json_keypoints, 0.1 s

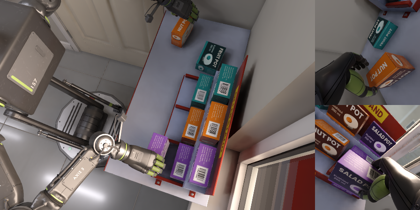R 538 -146 124, 25 -1 -97, 97 0 25, 51, tips 15 13 125, 21 79 126, 4 79 125, -13 79 122, -27 76 109. L 473 488 121, 8 42 -90, -98 18 0, 65, tips 15 -9 125, 21 -89 126, 4 -88 125, -12 -91 121, -27 -91 109. Base. Camera 634 -223 1030, -15 30 -94, 95 31 -6
{"right": {"points": [507.6, -145.0, 240.1, 503.8, -146.3, 115.0, 572.3, -146.5, 133.0], "thumb": [14.6, 12.9, 124.6], "index": [20.5, 78.6, 125.6], "middle": [3.7, 78.8, 125.0], "ring": [-13.0, 78.6, 121.9], "little": [-27.4, 76.1, 109.2]}, "left": {"points": [464.2, 436.9, 229.7, 431.6, 495.4, 121.4, 515.3, 480.1, 121.4], "thumb": [15.2, -8.7, 124.8], "index": [20.5, -89.0, 125.7], "middle": [4.1, -88.4, 125.4], "ring": [-12.4, -90.7, 121.5], "little": [-27.2, -90.5, 108.7]}, "base": [0.0, 0.0, 0.000]}

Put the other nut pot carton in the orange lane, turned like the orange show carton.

{"right": {"points": [517.0, -149.3, 235.0, 516.0, -147.4, 111.8, 570.7, -146.5, 124.1], "thumb": [14.6, 27.9, 122.6], "index": [21.2, 70.6, 125.0], "middle": [3.9, 75.2, 124.4], "ring": [-12.9, 75.8, 121.7], "little": [-27.5, 76.4, 109.2]}, "left": {"points": [464.8, 435.0, 215.3, 429.5, 494.2, 107.0, 519.1, 477.1, 106.9], "thumb": [15.2, -3.6, 124.8], "index": [20.5, -89.9, 125.7], "middle": [4.0, -90.2, 125.4], "ring": [-12.5, -90.9, 121.5], "little": [-28.0, -92.0, 108.0]}, "base": [0.0, -0.1, 0.000]}
